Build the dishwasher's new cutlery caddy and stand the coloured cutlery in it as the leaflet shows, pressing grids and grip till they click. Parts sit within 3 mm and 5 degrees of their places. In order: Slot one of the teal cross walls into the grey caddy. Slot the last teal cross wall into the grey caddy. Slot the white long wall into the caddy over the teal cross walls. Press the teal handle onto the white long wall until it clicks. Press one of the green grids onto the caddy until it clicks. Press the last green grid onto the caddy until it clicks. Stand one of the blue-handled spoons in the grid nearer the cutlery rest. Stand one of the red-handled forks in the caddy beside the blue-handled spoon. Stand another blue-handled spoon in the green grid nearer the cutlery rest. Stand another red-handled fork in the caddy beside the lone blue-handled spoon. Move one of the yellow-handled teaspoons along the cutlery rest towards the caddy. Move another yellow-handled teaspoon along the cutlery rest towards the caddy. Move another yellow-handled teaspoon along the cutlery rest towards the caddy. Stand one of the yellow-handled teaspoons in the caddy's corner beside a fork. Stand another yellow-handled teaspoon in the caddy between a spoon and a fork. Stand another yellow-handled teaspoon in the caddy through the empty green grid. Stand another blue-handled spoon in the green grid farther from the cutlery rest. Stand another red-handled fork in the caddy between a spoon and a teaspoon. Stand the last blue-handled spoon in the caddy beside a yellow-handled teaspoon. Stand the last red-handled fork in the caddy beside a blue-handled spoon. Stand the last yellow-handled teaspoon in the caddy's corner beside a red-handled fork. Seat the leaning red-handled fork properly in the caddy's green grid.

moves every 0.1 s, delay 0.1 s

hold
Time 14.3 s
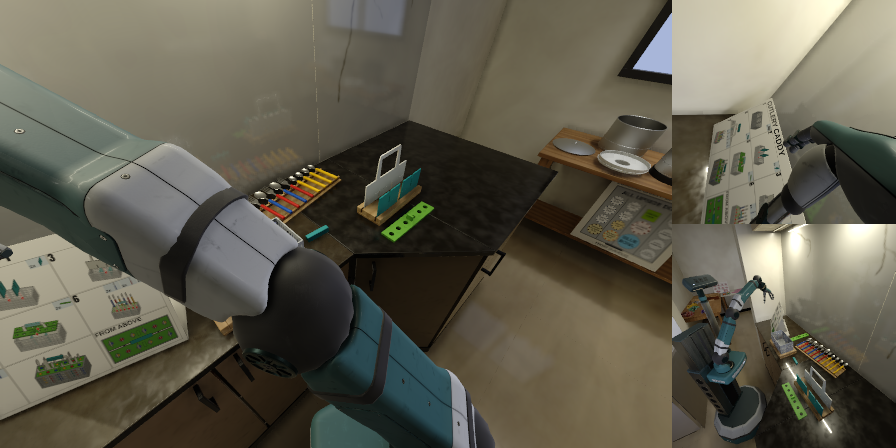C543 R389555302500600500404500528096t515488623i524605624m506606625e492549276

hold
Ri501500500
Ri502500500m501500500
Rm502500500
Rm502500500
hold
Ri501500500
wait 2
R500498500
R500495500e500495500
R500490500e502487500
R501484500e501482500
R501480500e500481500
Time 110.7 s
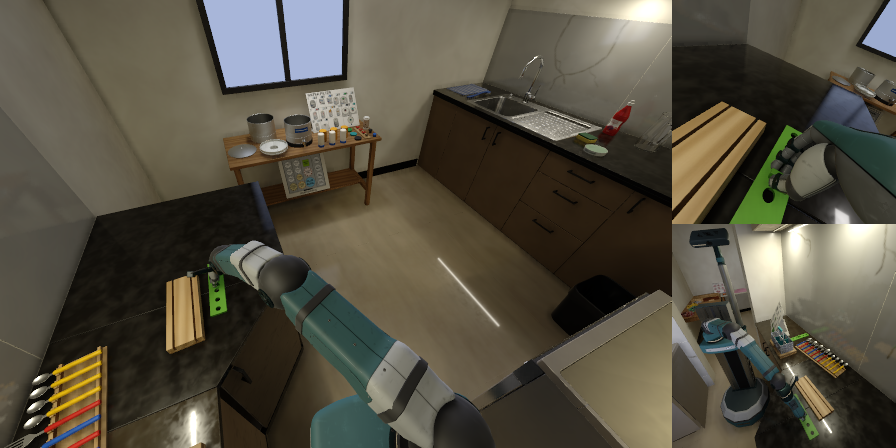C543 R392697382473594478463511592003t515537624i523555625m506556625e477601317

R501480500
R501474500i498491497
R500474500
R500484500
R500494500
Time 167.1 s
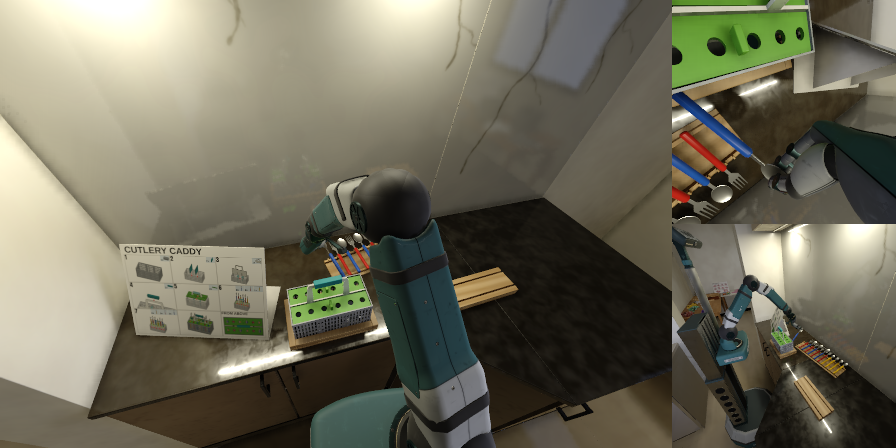C543 R488662398535565567418555489001t515536625i524551626m506553624e519549308

R497468477496510506500
R499470475496510506500
R500473473496510507500
R500476470496510507500
R500478471496510507500
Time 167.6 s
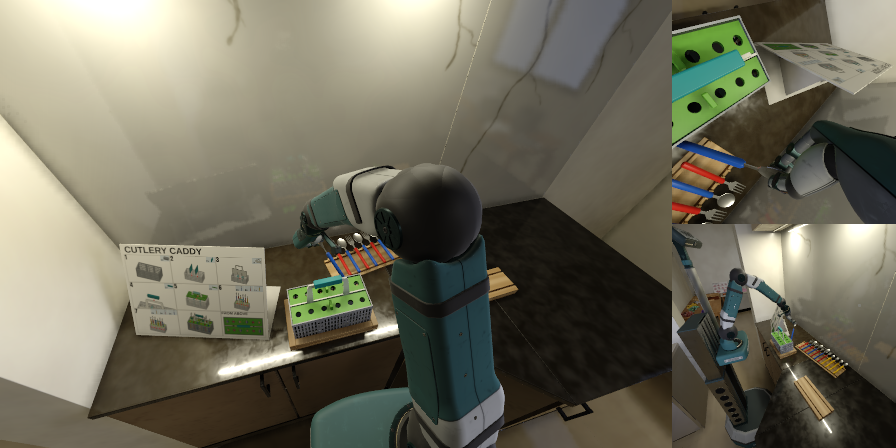C544 R486646384538574556410544502000t516537625i524551626m506552624e525539292

R501475482499509507500
R502472495503508508500
R505476499506510510500t501512496i499497498m500498499
R509483498507511511500
R513487500507512512500
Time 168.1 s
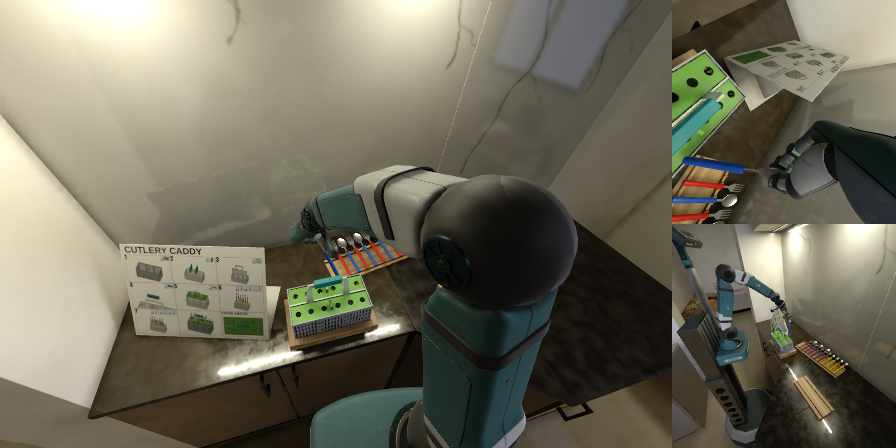C543 R488633376534577553406526523000t515537625i524551626m506553624e531534279

R516489502506512511500
R515490503505510510500
R512491503505508508500
R509497498504505506500
R507503493502503503500
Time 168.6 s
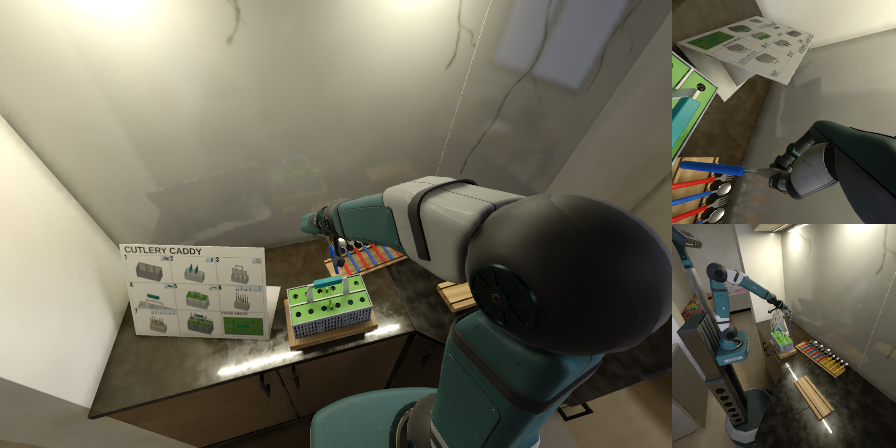C543 R494628377530578555409507540000t515537625i524551626m506553624e536533272

R504503495
hold
R500500500500500500500
R500500500
hold
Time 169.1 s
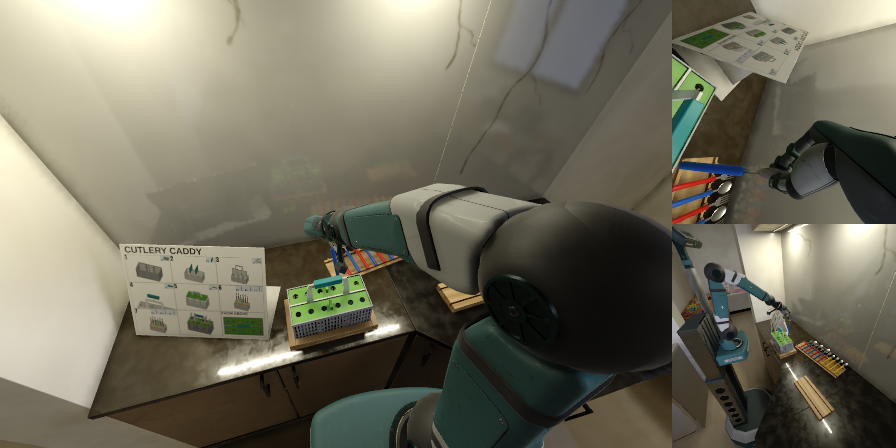C543 R495629375530578556409505542000t515537625i524551626m506553624e536533271

hold
hold
R497502492500499500500
R494505484500497500500
R493506480501496500500
R493506481500496500500
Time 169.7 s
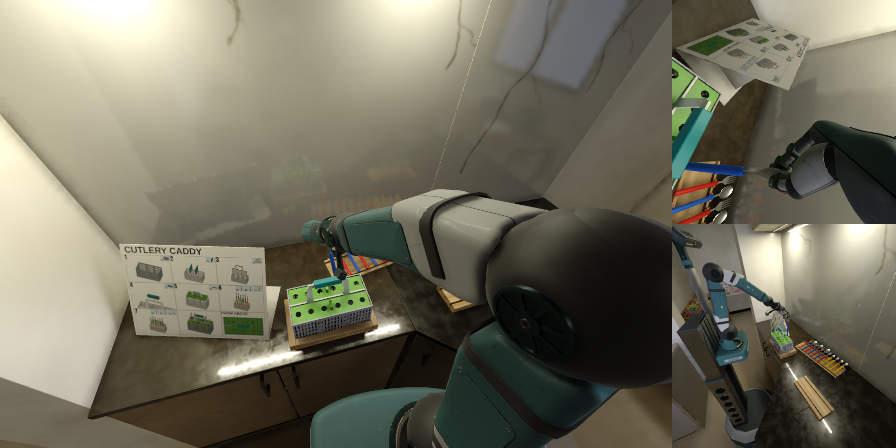C543 R493631370528577557408505538000t515537625i524551626m506553624e537533269

R494506487
R495505492500498500500
R497503495
hold
hold
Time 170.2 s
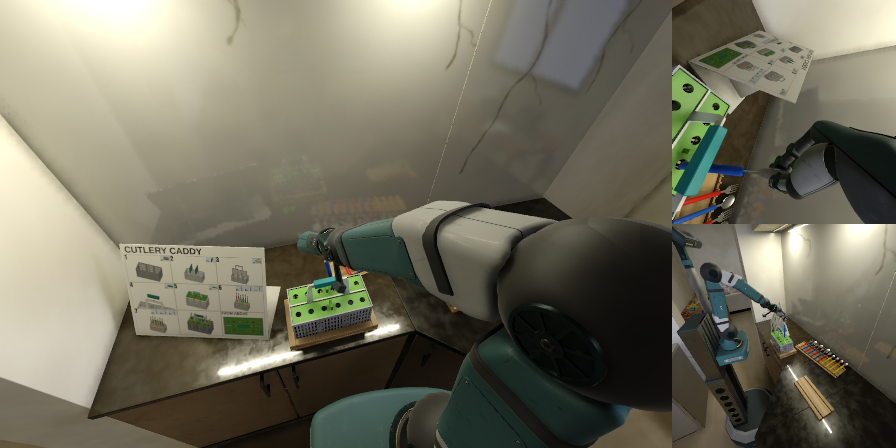C543 R491633366526577558407505535000t515537625i524551626m506553624e537533267

hold
hold
R500502501
R499505502
R499506503
R500506503
